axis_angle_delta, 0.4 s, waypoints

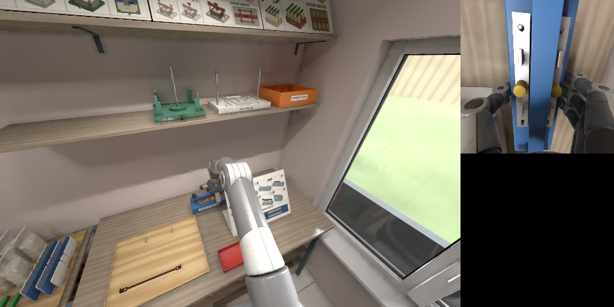R 778 17 48, 5 4 -100, 99 11 5, 84, tips 0 -57 176, 30 51 178, 0 50 178, -30 50 178. Base. Camera 26 134 885, 81 -25 -53, -29 -96 0

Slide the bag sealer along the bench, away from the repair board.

position: 0.6 -4.9 0.0; rotation: -0.92 -0.38 -0.06 1.3; gripper: 6.9; thumb: 0.0 3.1 -0.5; index: 0.0 -1.8 -0.2; middle: 0.0 -1.8 -0.2; ring: 0.0 -1.7 -0.2
base: 0.0 0.0 0.0
